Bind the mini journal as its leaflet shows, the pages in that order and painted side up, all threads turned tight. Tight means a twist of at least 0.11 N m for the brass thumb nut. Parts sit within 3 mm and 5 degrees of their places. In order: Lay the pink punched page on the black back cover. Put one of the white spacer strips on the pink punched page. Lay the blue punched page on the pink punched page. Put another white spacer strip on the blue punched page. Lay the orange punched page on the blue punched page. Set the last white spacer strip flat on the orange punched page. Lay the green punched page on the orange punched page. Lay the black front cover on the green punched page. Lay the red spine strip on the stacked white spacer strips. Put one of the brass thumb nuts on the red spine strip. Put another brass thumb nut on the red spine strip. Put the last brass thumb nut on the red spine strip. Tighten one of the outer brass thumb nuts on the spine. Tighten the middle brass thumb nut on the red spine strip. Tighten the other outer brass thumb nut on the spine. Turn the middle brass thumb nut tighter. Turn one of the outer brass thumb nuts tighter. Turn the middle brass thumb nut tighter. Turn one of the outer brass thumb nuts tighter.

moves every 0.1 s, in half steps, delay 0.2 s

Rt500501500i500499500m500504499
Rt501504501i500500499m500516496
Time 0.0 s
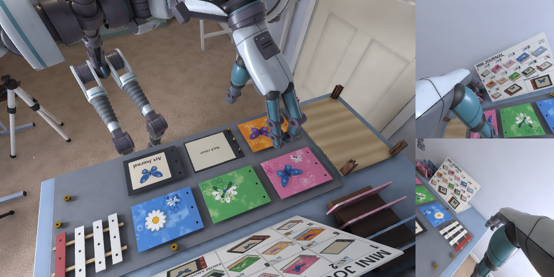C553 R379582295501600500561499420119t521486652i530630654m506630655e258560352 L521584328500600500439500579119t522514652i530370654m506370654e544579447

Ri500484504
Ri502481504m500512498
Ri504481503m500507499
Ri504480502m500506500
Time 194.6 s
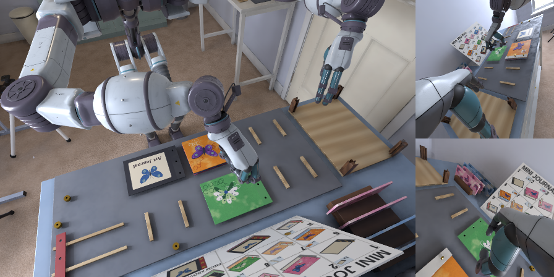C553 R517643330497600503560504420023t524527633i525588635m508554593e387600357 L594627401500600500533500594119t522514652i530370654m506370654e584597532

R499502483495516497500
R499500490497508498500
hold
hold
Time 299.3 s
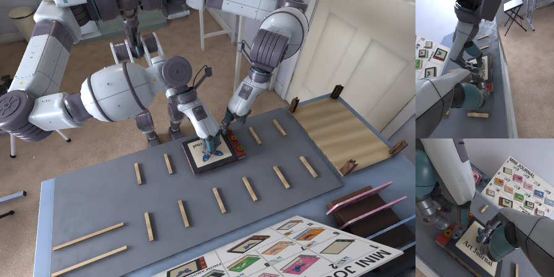C553 R496649358501600500550499413000t521548652i533569654m508568653e369612357 L527645383520596521564471571000t544404617i541363649m508450580e579607488

Li500504502
hold
Li500503501
L504504501
L506504502i499503501
L506504502i499504501
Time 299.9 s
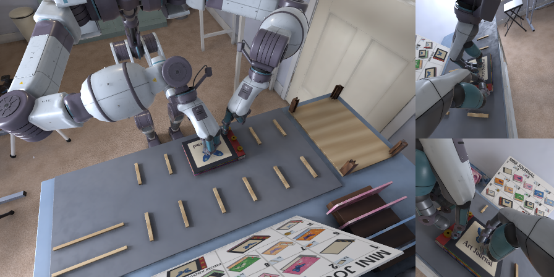C553 R496649358501600500550499413000t521548652i533569654m508568653e369612357 L527645383520596521564471571000t544404617i541363650m508450580e579607488

L505504503
Li500506502
L503504502i500507502
L502504504i500508503
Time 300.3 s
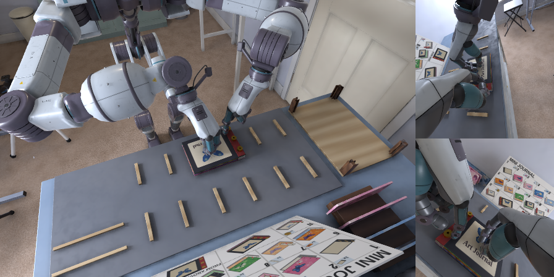C553 R496649358501600500550499413000t521548652i533569654m508568653e369612357 L527645384520596521564471571000t544404617i540361648m508450580e580607489

L502502504i500509503
hold
L503504502i501510504
Li501511504
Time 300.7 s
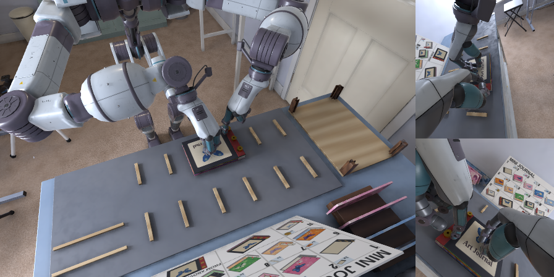C553 R496649358501600500550500413000t521548652i533569654m508568653e369612357 L527645384520596521564471571000t544404617i539361648m508450580e580607489

hold
Li501512504
Li501513504
hold
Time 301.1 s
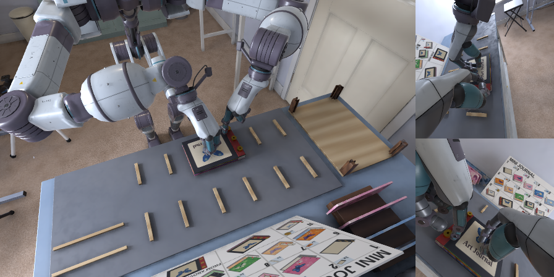C553 R496649358501600500550500413000t521548652i533569654m508568653e369612357 L527645384520596521564471572000t544404617i540361648m508450580e580607490

Li500513505
Li500513505
Li500514505
L506504502
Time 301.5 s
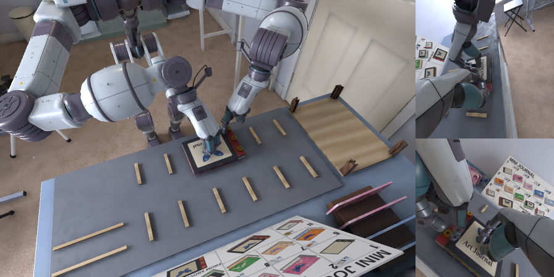C553 R496649358501600500550500413000t521548652i533569654m508568653e369612357 L526645384520596521564471571000t544404617i541362649m508450580e580607490

L505504503i499514504
hold
Li498514504
Li498514504
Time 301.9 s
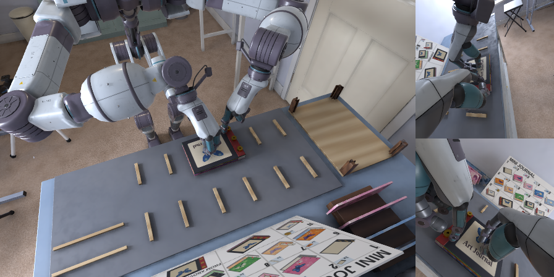C553 R496649358501600500550500413000t521548652i533569654m508568653e369612357 L526645384520596521564471571000t544404617i541363649m508450580e580607490

hold
Li497514504
hold
L509504504
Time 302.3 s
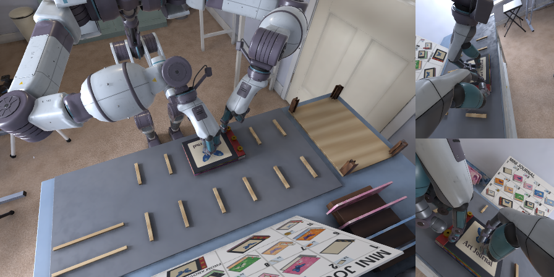C553 R496649358501600500550499413000t521548652i534569654m508568653e369612357 L526645385520596521564471571000t544404617i542364649m508450580e580608490

L507504512
L504504522i497514504
L510502528
L516502527i496510503
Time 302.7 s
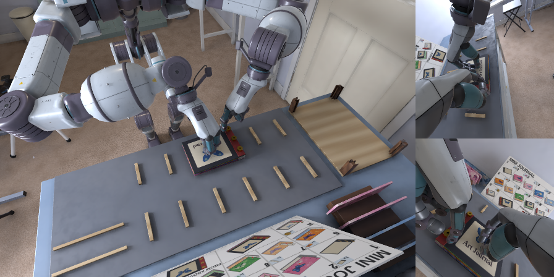C553 R496649358501600500550499413000t521548652i534569654m508568653e369612357 L525645386520596521564471571000t544404617i542365650m508450580e580608490

L521504519i499498500
L526504512i501490497
L528504504i502488497
L531502497
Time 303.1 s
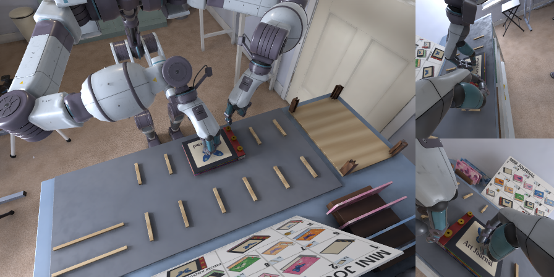C553 R496649358501600500550500413000t521548652i533569654m508568653e369612358 L529645392520596521564471571000t544404617i538375653m508450580e581607496

L529502488i501496499
L523502479
L516504472
L509504468
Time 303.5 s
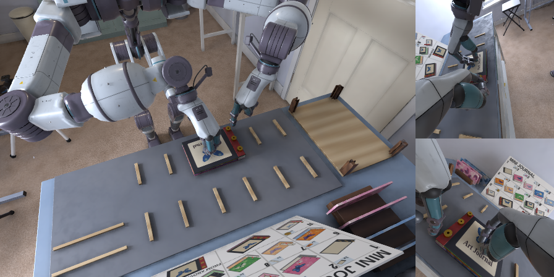C553 R496649358501600500550499413000t521548652i533569654m508568653e369612357 L534645391520596521564471571000t544404617i540364650m508450580e582607499

L501504469e496494473
L491504470e494498472
L485502476e495498475
L478502483e494502479
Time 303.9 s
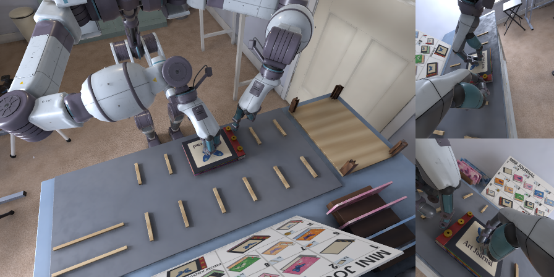C553 R496649358501600500550500413000t521548652i533569654m508568653e369612357 L535645386520596522564470571000t544404617i540364650m508450580e581607494

L475502491
L472504498
L473504508
L476504518i503498499
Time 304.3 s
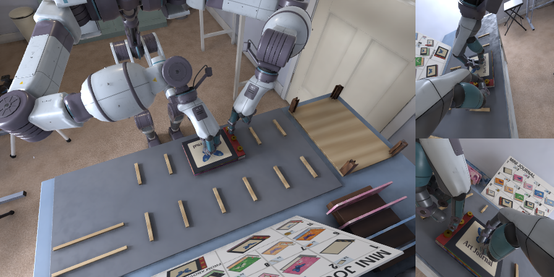C553 R496649358501600500550500413000t521548652i533569654m508568653e370612357 L531645383520596522564470571000t544404617i538365651m508450580e580607489

L483504525
L493504529i504503501
L507504529502502501500i503505502
L516504527i502506502
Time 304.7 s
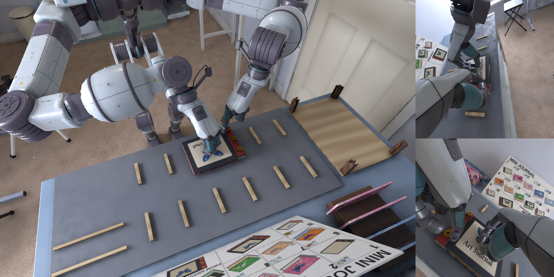C553 R496649358501600500550500413000t521548652i533569654m508568653e369612357 L526645386520596521563471572000t544404617i540359648m508450580e580607490

L523502520i501505502
L526502512i499502501
L529504503i498500500
L530504494i498499499
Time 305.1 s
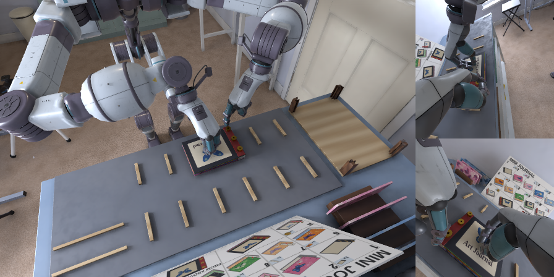C553 R496649358501600500550500413000t521548652i533569654m508568653e369612358 L529645392520596521564471571000t544404617i542365650m508450580e581607497

L527504484
L523502477
L516502472i500499500
L508502469e497496476
